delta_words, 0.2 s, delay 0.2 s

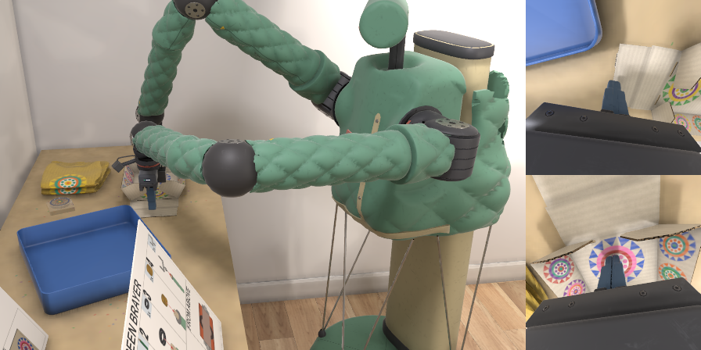R -355 812 1819, -1 100 0, 99 1 13, 0. L -315 785 1546, -1 100 3, -7 -3 100, 0. Base. Camera 825, 0 41 91, 100 0 0

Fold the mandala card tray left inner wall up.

R right 1 down 5 tipaway 0 open 5 L right 2 down 28 near 15 tipnear 2
